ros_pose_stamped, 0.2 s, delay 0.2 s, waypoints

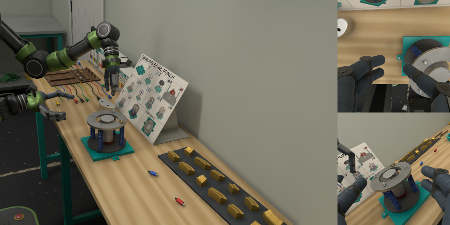R 343 -225 186, 85 -53 -7, -52 -79 -33, 86, tips 0 -52 146, 12 51 146, -12 51 147. L 551 -155 199, 0 1 -100, -10 -100 -1, 28, tips 0 23 145, 12 -22 147, -12 -22 147. Base. Camera 64 -1441 783, 46 77 -44, 87 -48 9
right_pose: {position: {x: 0.3432, y: -0.2247, z: 0.1864}, orientation: {x: 0.659, y: -0.315, z: 0.678, w: 0.077}}
right_gripper: {position: 0.0856}
right_thumb: {thumb_x: 0.0000, thumb_y: -0.0518, thumb_z: 0.1455}
right_index: {index_x: 0.0115, index_y: 0.0506, index_z: 0.1464}
right_middle: {middle_x: -0.0115, middle_y: 0.0511, middle_z: 0.1467}
left_pose: {position: {x: 0.5514, y: -0.1546, z: 0.1990}, orientation: {x: -0.999, y: 0.048, z: 0.001, w: 0.006}}
left_gripper: {position: 0.0282}
left_thumb: {thumb_x: 0.0000, thumb_y: 0.0233, thumb_z: 0.1453}
left_index: {index_x: 0.0115, index_y: -0.0218, index_z: 0.1465}
left_middle: {middle_x: -0.0115, middle_y: -0.0222, middle_z: 0.1468}
base: {forward: 0.0000, left: 0.0000, turn_left: 0.000}

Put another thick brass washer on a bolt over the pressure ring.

right_pose: {position: {x: 0.3433, y: -0.2242, z: 0.1864}, orientation: {x: 0.659, y: -0.315, z: 0.679, w: 0.077}}
right_gripper: {position: 0.0859}
right_thumb: {thumb_x: 0.0000, thumb_y: -0.0520, thumb_z: 0.1455}
right_index: {index_x: 0.0115, index_y: 0.0510, index_z: 0.1464}
right_middle: {middle_x: -0.0115, middle_y: 0.0511, middle_z: 0.1461}
left_pose: {position: {x: 0.5655, y: -0.0374, z: 0.2011}, orientation: {x: -0.995, y: -0.104, z: 0.007, w: 0.007}}
left_gripper: {position: 0.0279}
left_thumb: {thumb_x: 0.0000, thumb_y: 0.0229, thumb_z: 0.1460}
left_index: {index_x: 0.0115, index_y: -0.0219, index_z: 0.1468}
left_middle: {middle_x: -0.0115, middle_y: -0.0224, middle_z: 0.1461}
base: {forward: -0.0001, left: -0.0004, turn_left: 0.000}
